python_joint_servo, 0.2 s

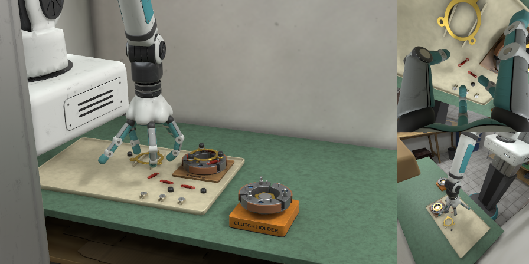R joints -17 61 93 0 26 121, 574 163 61, 0 0 -100, -25 -97 0, 75, tips 0 -53 147, 109 -35 133, 25 34 144, -24 34 144, -112 -36 130. Torso joints 858. Base. Camera -559 -677 667, 79 49 -37, 52 -85 -2
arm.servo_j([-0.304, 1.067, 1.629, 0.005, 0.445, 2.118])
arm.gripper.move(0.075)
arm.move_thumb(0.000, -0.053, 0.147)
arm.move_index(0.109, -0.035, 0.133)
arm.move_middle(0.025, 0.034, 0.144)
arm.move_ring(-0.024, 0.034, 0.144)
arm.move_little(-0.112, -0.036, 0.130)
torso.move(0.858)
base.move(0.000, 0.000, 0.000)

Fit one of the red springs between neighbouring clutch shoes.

arm.gripper.move(0.057)
arm.move_thumb(0.000, -0.043, 0.145)
arm.move_index(0.113, -0.037, 0.129)
arm.move_middle(0.019, 0.025, 0.132)
arm.move_ring(-0.018, 0.026, 0.133)
arm.move_little(-0.113, -0.037, 0.129)
